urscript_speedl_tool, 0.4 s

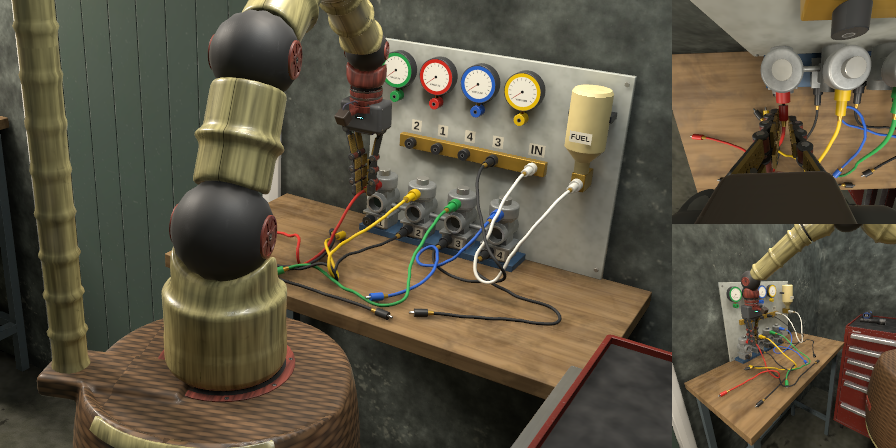R 80 618 1649, 4 100 4, 85 -1 -53, 13. Base. Camera 746, 1 39 92, 100 -3 0

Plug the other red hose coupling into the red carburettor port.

speedl(in_tool([0.012, 0.000, 0.001, 0.00, 0.00, 0.00]), a=5)
rq_move(254)
set_base([0.000, 0.000, 0.000])
